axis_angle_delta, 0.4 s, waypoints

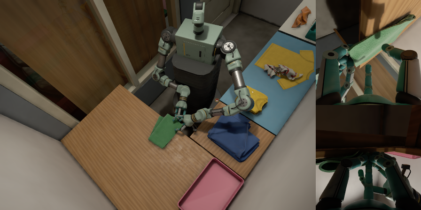R 486 39 786, 94 17 -29, -1 88 48, 2, tips 0 -10 147, 8 7 149, -5 5 148. L 539 54 814, 44 -69 -57, 90 34 27, 69, tips 0 44 147, 36 -21 146, -36 -20 146. Base. Camera 973 377 2204, -33 -34 -88, -47 87 -16

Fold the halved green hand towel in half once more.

right position: 0.0 0.0 0.0; gripper: 4.0; thumb: 0.0 3.0 -2.0; index: -3.5 -2.2 -3.3; middle: 3.4 -2.1 -3.3
left position: -0.2 0.3 -0.4; gripper: 5.5; thumb: 0.0 -0.8 0.0; index: -0.6 0.4 0.0; middle: 0.6 0.3 0.0
base: 0.0 0.0 0.0
